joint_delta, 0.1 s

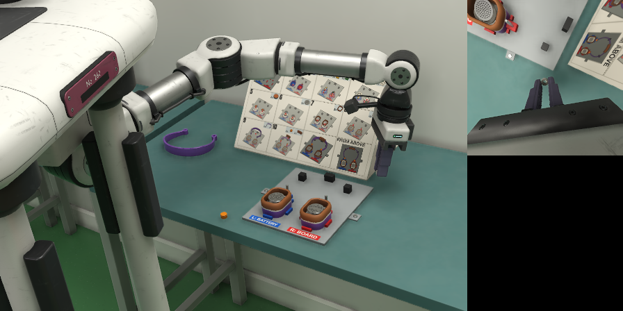R joints 24 98 99 68 76 95 -19, 571 -498 805, -5 17 -98, 95 31 0, 14. Torso joints 525. Base. Camera -642 -601 1546, 82 29 -49, 27 -96 -10

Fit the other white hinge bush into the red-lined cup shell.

R443509492609472474290497 B500500500
